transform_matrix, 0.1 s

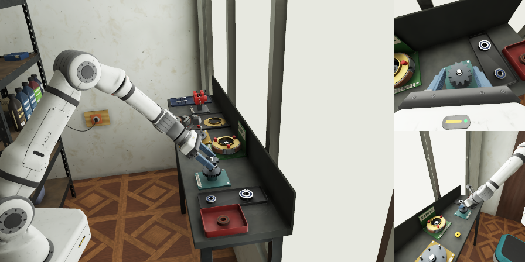R 546 437 86, 71 -1 -71, -2 -100 0, 66. Camera 635 -608 700, -11 90 -43, 99 10 -5
matrix: 0.707 -0.017 0.707 0.546 -0.013 -1.000 -0.012 0.437 0.707 -0.001 -0.707 0.086; gripper: 0.066

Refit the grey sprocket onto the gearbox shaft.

matrix: 0.707 -0.017 0.707 0.546 -0.013 -1.000 -0.011 0.437 0.707 -0.001 -0.707 0.093; gripper: 0.043
